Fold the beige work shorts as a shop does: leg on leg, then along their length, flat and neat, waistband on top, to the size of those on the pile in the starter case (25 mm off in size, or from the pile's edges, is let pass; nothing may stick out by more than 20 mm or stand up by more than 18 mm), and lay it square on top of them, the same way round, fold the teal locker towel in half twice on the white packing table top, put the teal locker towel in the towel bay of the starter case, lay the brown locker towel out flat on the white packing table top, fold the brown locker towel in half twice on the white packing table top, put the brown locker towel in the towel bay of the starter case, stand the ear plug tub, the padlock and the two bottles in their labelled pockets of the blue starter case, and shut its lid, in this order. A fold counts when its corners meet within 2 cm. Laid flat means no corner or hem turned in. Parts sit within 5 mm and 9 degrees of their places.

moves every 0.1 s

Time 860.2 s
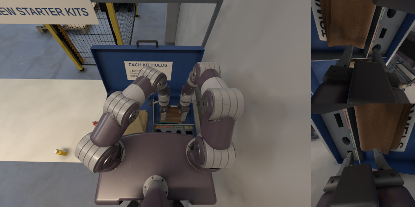C562 R547710336500595470499530595062e546591330 L512711336501595470501470405060e494595327 E500562

R500488506507500500500 L498488506508500501500
R501490506507500500497 L498490506507500500500
R501493506507500500497 L497492507507500500500
R501494506507500500500 L497494507507500500500
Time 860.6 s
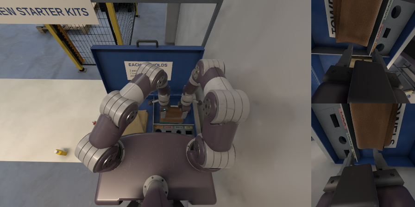C562 R547706339500598481499519598059e547585327 L511707339500598481501481402060e493588325 E500562

R500496506506500500500 L498496505506500500500
R500498505504500500500 L498498504504500500500
R500499502502500500500 L498499503502500500500
L499499501
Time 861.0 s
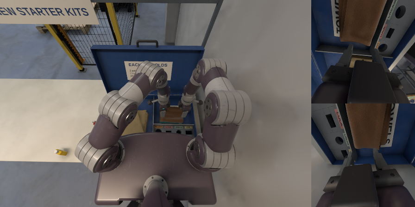C562 R548706341500599486499514599059e547583326 L511707341500599486501486401060e493586324 E500562

hold
hold
R499499500501503499500
R500499501501506499500
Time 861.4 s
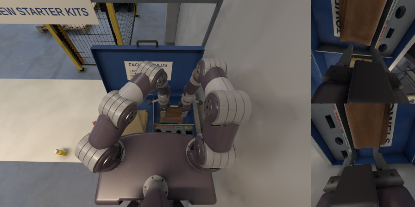C562 R548706342500599487502513599059e547583326 L511707341500599486501486401060e493586324 E500562

R500500501500508499500
R500500501500510499500
R500500501501511499500
R501500502501511499497
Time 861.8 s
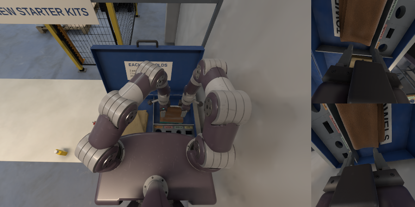C562 R548706342499599487518513598057e547583326 L511707341500599486501486401060e493586324 E500562

R501500502501512498500
R500500502501513498500
R500500502501514499500
R501500502502515499500
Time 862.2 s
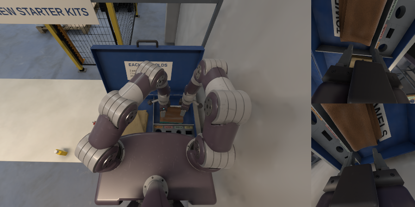C562 R549707344499599489538511592056e548584327 L511707341500599486501486401060e493586324 E500562

R501501502502515498500
R500501502501515498496
R500501503501516498500
R501501503501516498495
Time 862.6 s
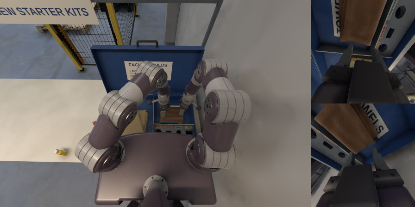C562 R549708345499600491559508580056e549585327 L511707341500599486501486401060e493586324 E500562

R501501503501516498500
R501502502502517498500
R500502502502517498500
R500502502501517498497
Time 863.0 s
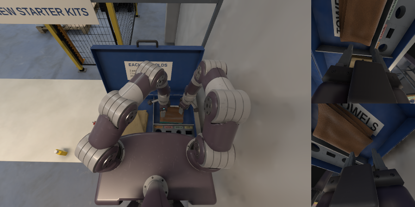C562 R550709347500600493578505563048e549586327 L511707341500599486501486401060e493586324 E500562

R500502502501517499500
R500502502502517499500
R501502502502517499500
R500502502501517499497
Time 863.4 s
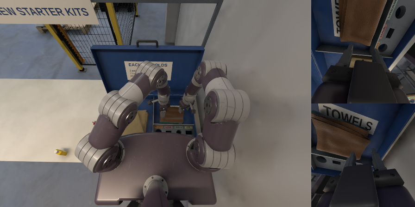C562 R551710348499600495592503540045e549587327 L511707341500599486501486401060e493586324 E500562

R500503502501516499500
R500503502502515499500
R500503502502515500500
R500503501501515500500
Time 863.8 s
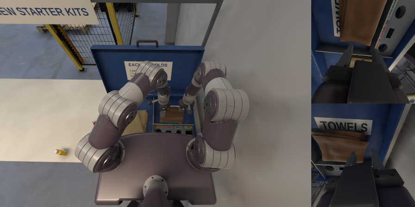C562 R551712349499600497599502517045e550588328 L511707341500599486501486401060e493586324 E500562

R500503501501514499500
R500503502501513499496
R499503501501513499500
R500502501501512499500
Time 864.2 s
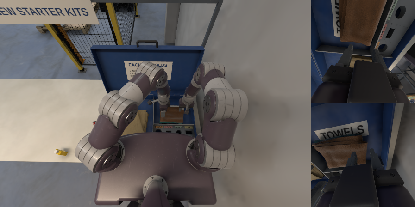C562 R551714350500600498600500497041e550590328 L511707341500599486501486401060e493586324 E500562

R500502501501511500500
R499502500501510500500
R499502500501508499500
R500501500501506499500
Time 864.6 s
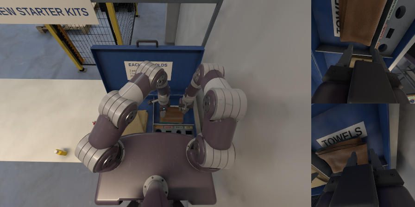C562 R551715351500600500598500483041e550591329 L511707341500599486501486401060e493586324 E500562

R499500500501504500500
R499500499
hold
hold
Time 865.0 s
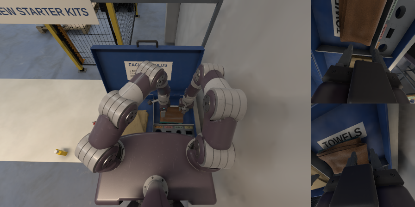C562 R551715351500600500598500480041e550592329 L511707341500599486501486401060e493586324 E500562

R501499498500500502497
R502501498500500504500
R503503498501501505500
R504505498502501505500
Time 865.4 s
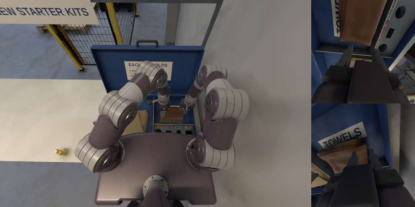C562 R553717351494600501598506479038e553593328 L511707341500599486501486401060e493586324 E500562

R504508498502501506500
R502510499501501507500
R501511499501500506497
R500511499502500505500
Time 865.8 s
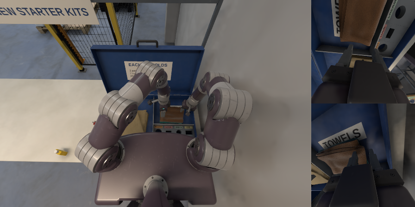C562 R554722350485599503597516479035e557599325 L511707341500599486501486401060e493586324 E500562

R499511499
R500510499
R499506499
hold
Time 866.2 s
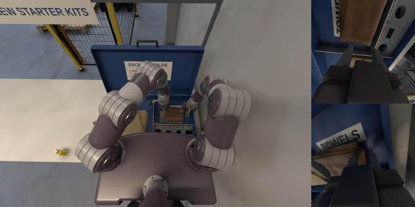C562 R554725350483599504596517479035e558604324 L511707341500599486501486401060e493586324 E500562

hold
R500499499
R500499499500500500496
R498499499
R497499500500500500491
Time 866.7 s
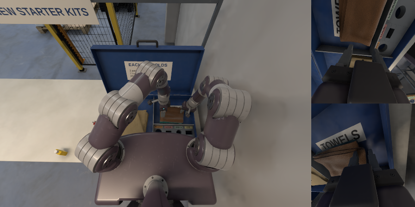C562 R554725350483599504596517479031e558604324 L511707341500599486501486401060e493586324 E500562

R496499500
R496499500500500500495
R496498499
R497498499500500500494
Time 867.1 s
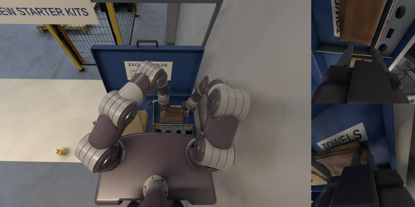C562 R553725351483598504596517479021e557603324 L511707341500599486501486401060e493586324 E500562

R497499500500500499500
R497499500500500498497
R497498499500500498500
R497498499500500498497
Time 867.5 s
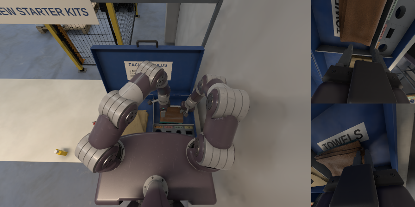C562 R552725351485599503597515479012e556603325 L511707341500599486501486401060e493586324 E500562

R497499499499500497500
R497499499499500496497
R498499499499500496500
R498499500500500497506
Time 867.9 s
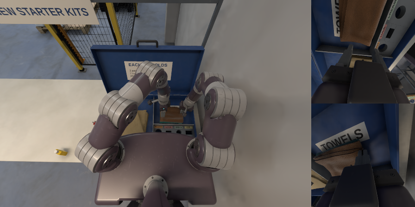C562 R551725351490599502597510478003e554601328 L511707341500599486501486401060e493586324 E500562

R498499499
hold
R499499499500500500497
hold
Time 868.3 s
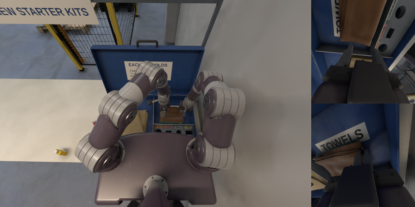C562 R551725351491600502597509479003e553601328 L511707341500599486501486401060e493586324 E500562

hold
hold
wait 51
R499497499500500499500
R499496499500499498500
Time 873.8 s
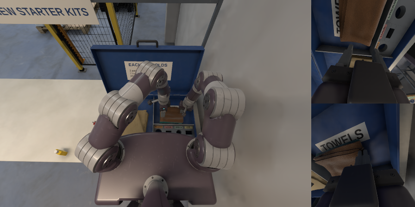C562 R551724351492600502597509479003e553601328 L511707341500599486501486401060e493586324 E500562

R499494500
R498493500499499498500
R498493501499498498500
R498493501500498498500
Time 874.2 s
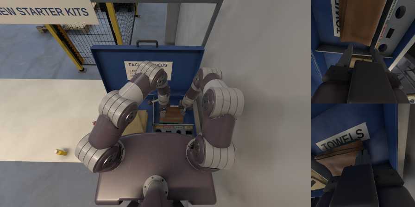C562 R550722352494600501598506481003e552598330 L511707341500599486501486401060e493586324 E500562

R499494500500499498500
R499495500
hold
hold
